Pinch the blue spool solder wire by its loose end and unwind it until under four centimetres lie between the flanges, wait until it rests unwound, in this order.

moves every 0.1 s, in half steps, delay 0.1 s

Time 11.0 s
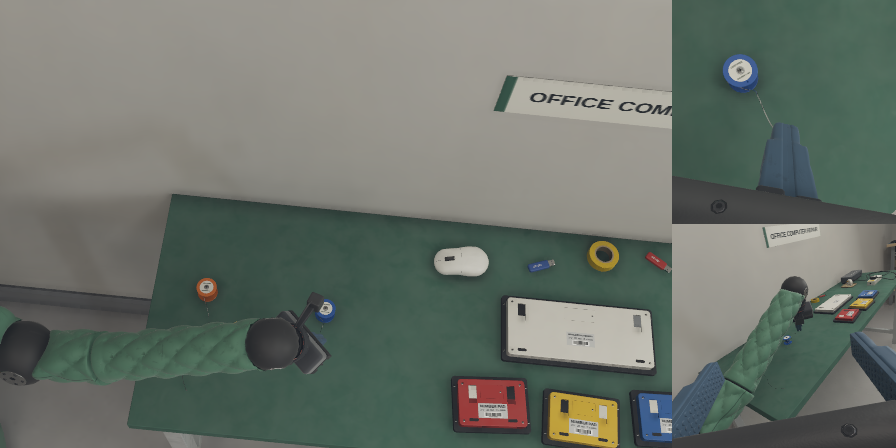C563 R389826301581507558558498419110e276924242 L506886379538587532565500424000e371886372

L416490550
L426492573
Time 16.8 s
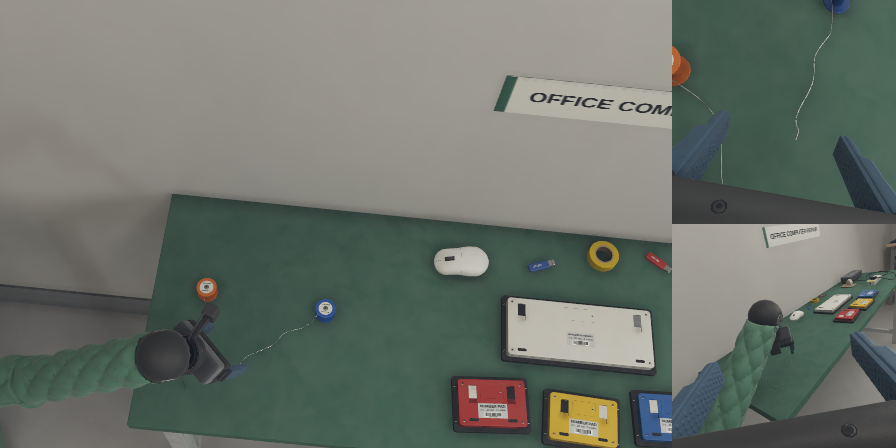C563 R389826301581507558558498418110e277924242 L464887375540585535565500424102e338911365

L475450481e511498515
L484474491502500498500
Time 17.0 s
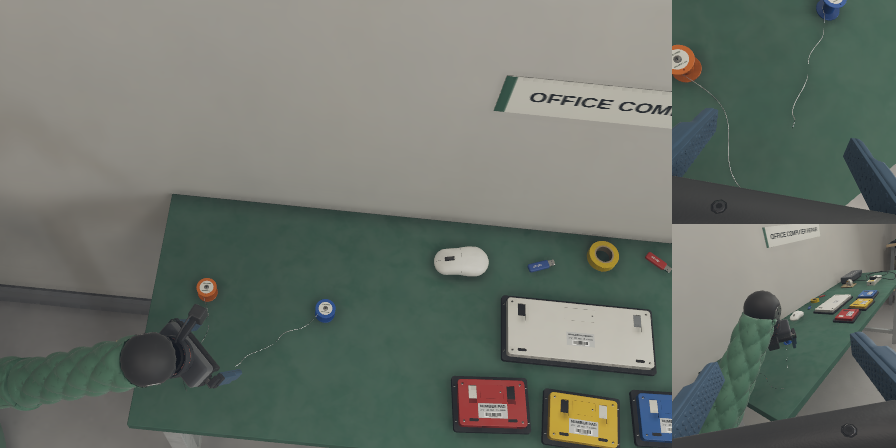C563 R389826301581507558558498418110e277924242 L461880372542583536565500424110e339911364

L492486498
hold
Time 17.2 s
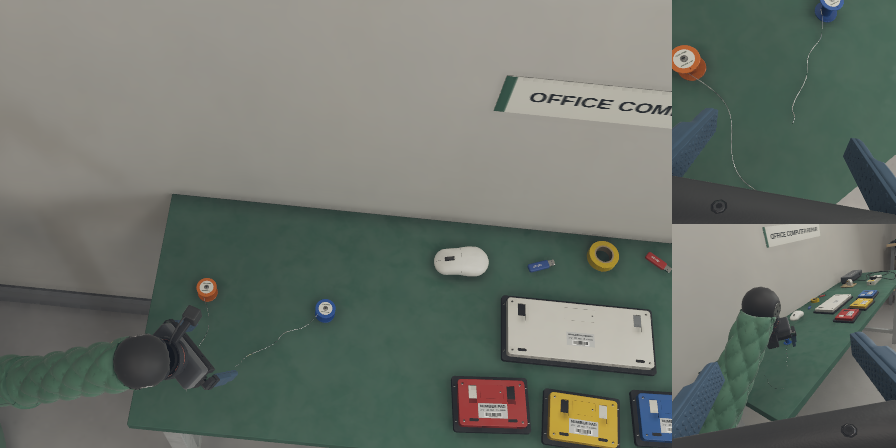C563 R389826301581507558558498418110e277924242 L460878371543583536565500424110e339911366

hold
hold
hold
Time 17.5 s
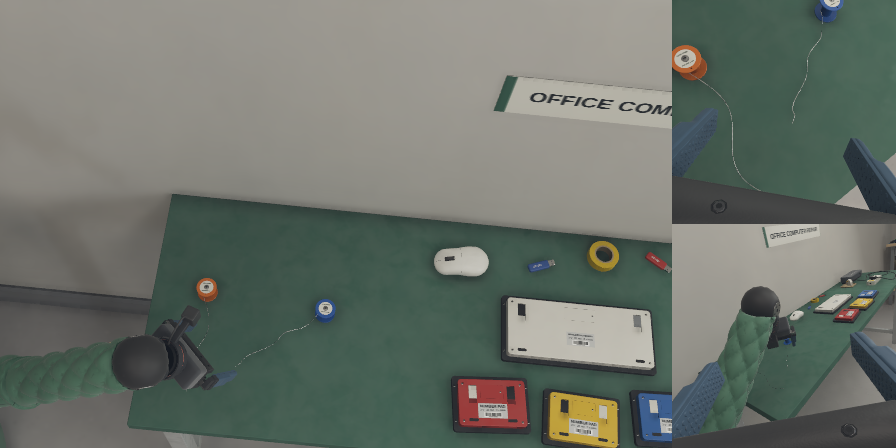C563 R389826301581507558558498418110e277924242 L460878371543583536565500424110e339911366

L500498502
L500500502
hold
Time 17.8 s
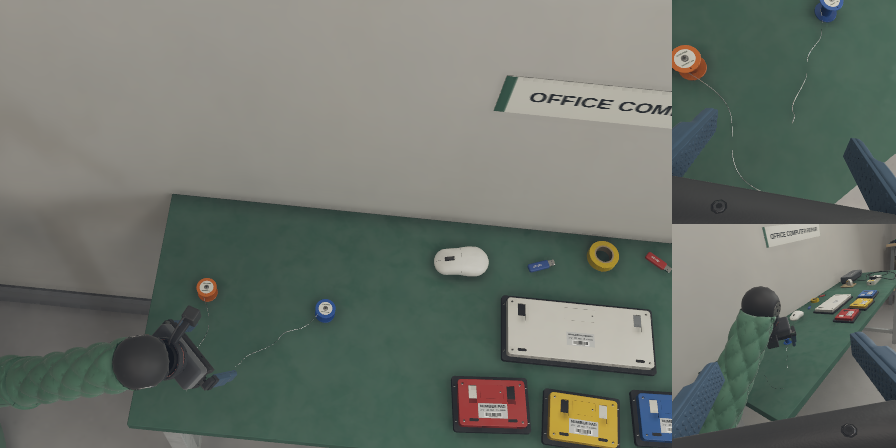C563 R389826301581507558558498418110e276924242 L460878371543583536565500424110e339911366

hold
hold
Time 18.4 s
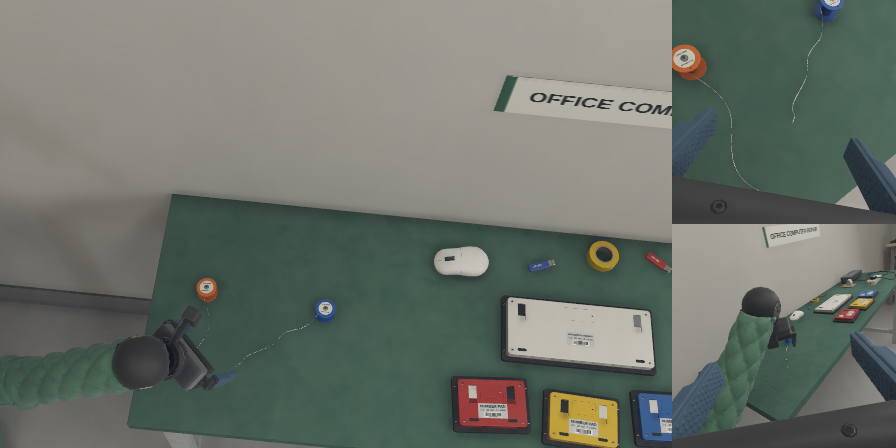C563 R389826301581507558558498418110e277924242 L460879371543583536565500424110e339911366

hold
hold
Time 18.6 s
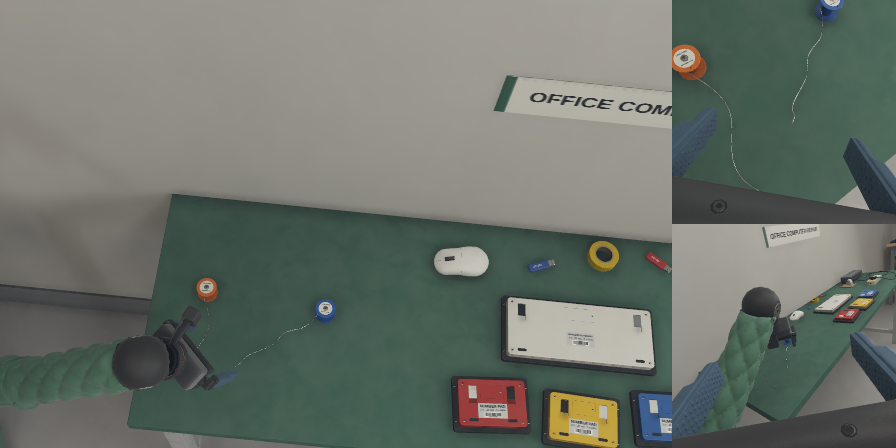C563 R389826301581507558558498418110e277924242 L460879371543583536565500424110e339911366

hold
hold
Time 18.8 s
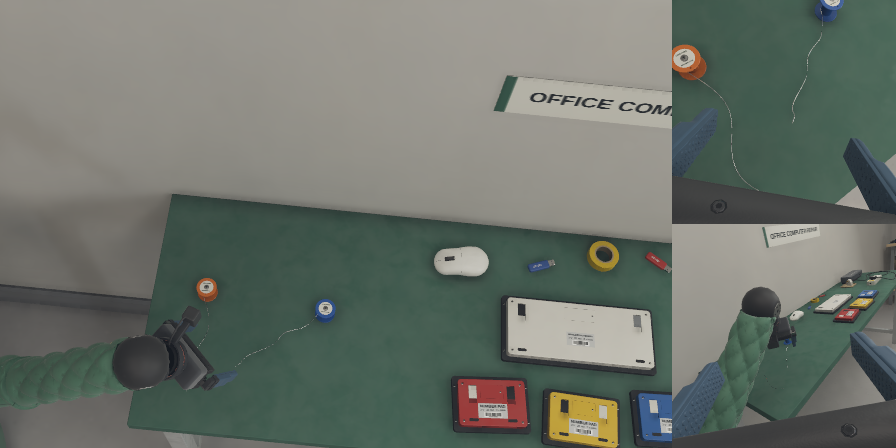C563 R389826301581507558558498418110e277924242 L460879371543583536565500424110e339911366

hold
hold
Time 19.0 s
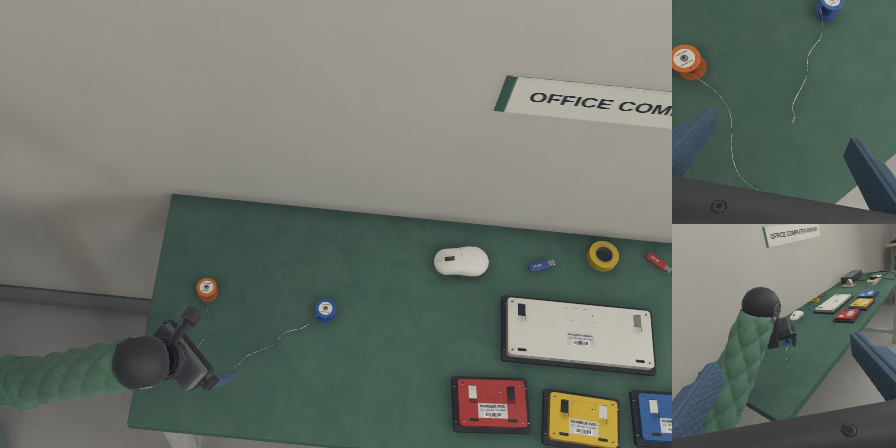C563 R389826301581507558558498418110e277924242 L460879371543583536565500424110e339911366

hold
hold
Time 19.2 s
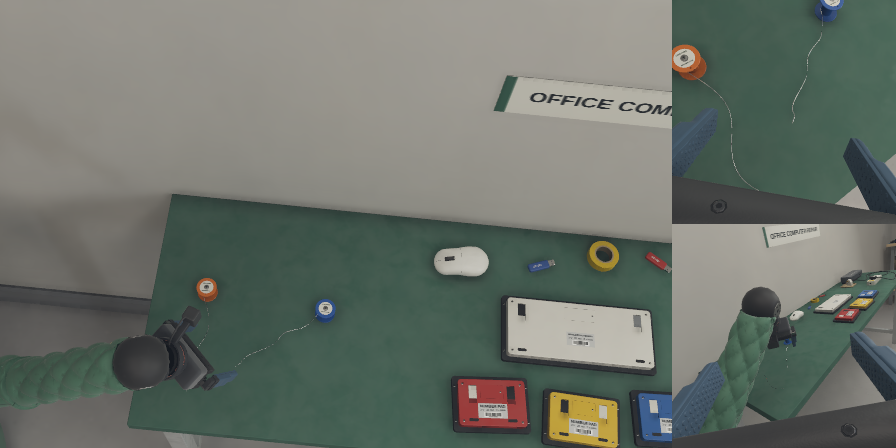C563 R389826301581507558558498418110e277924242 L460879371543583536565500424110e339911366

hold
hold
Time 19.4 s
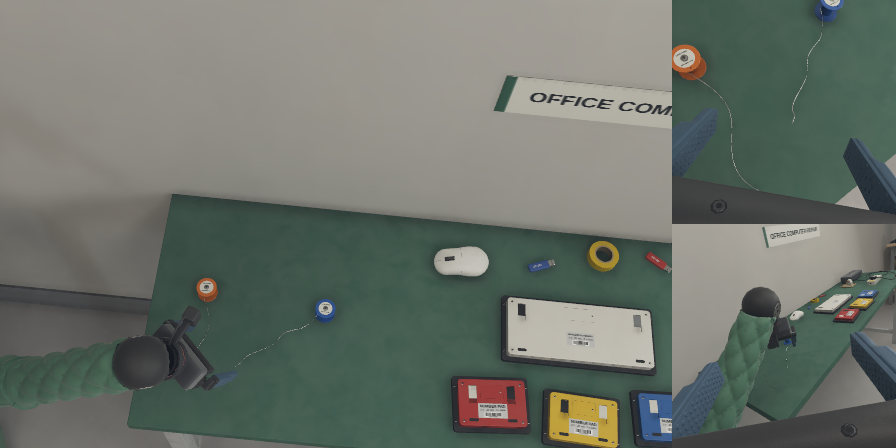C563 R389826301581507558558498418110e277924242 L460879371543583536565500424110e339911366

hold
hold
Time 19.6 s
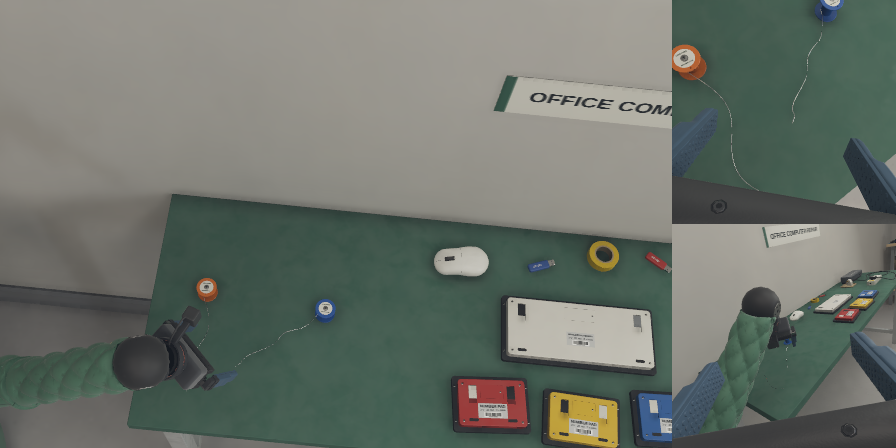C563 R389826301581507558558498418110e277924242 L460879371543583536565500424110e339911366

hold
hold
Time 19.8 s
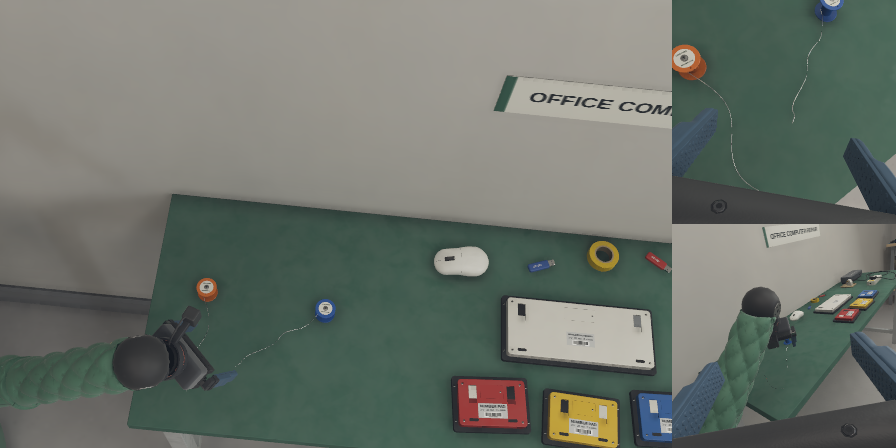C563 R389826301581507558558498418110e277924242 L460879371543583536565500424110e339911366

hold
hold
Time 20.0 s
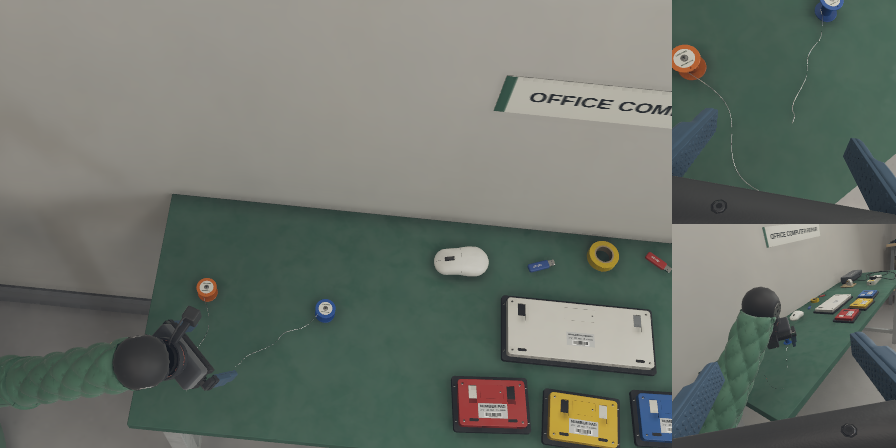C563 R389826301581507558558498418110e277924242 L460879371543583536565500424110e339911366

hold
hold
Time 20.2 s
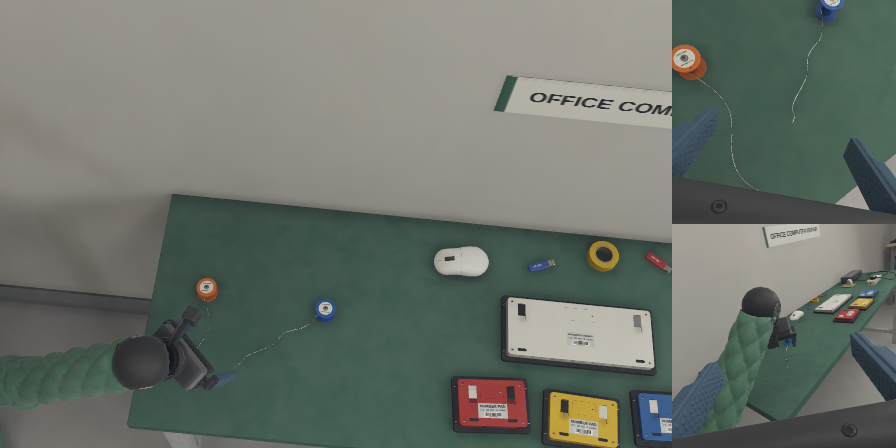C563 R389826301581507558558498418110e277924242 L460879371543583536565500424110e339911366

hold
hold
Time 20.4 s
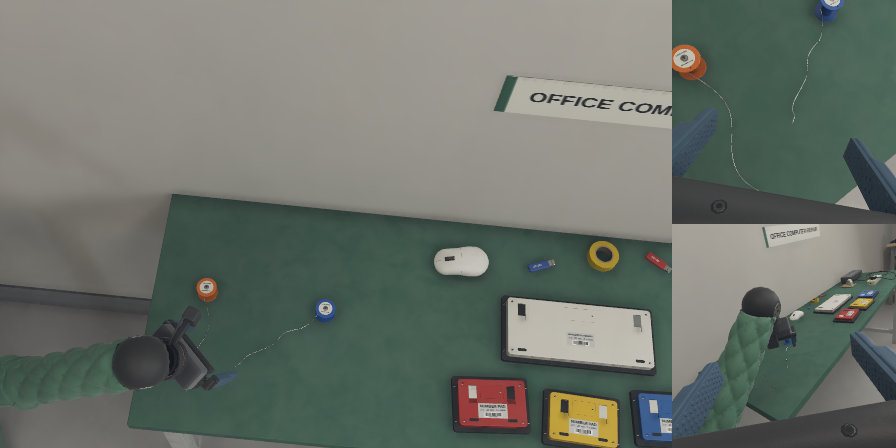C563 R389826301581507558558498418110e277924242 L460879371543583536565500424110e339911366

hold
hold
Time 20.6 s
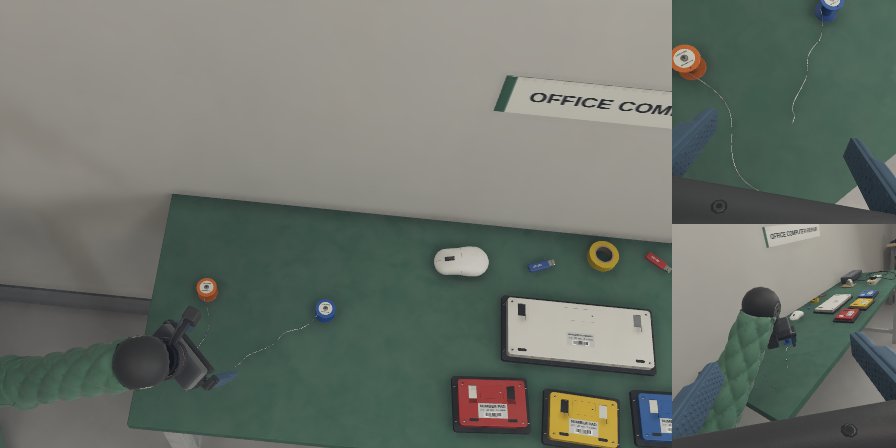C563 R389826301581507558558498418110e277924242 L460879371543583536565500424110e339911366

hold
hold
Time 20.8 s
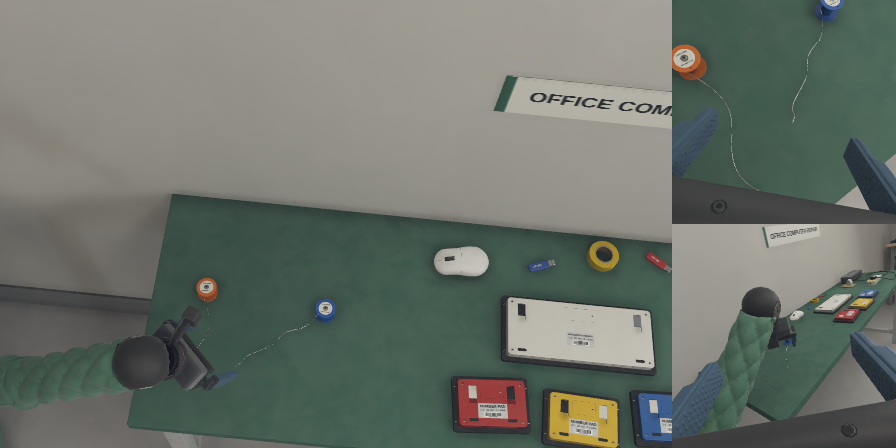C563 R389826301581507558558498418110e277924242 L460879371543583536565500424110e339911366

done
